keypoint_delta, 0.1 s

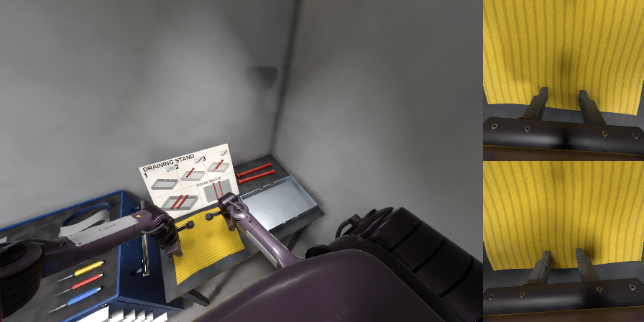R -53 781 337, 0 100 0, -41 0 91, 39. L -279 781 233, 0 100 0, 41 0 -91, 48. Base. Camera 1644, 0 71 71, 100 0 0

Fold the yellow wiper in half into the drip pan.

R502505500494499507501499492 L499503500498499504503500493 B500500500
